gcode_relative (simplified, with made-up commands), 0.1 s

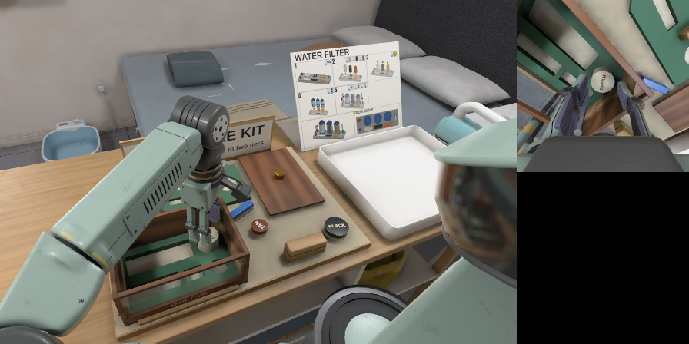R 585 5 943, 1 -1 -100, 54 -84 1, 48. Base. Camera 201 199 1458, 59 -48 -65, -59 -81 6

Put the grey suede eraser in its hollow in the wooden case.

G91 G1 X5.1 Y1.5 Z14.9 A-0.4 B0.0 C1.0 S47.9
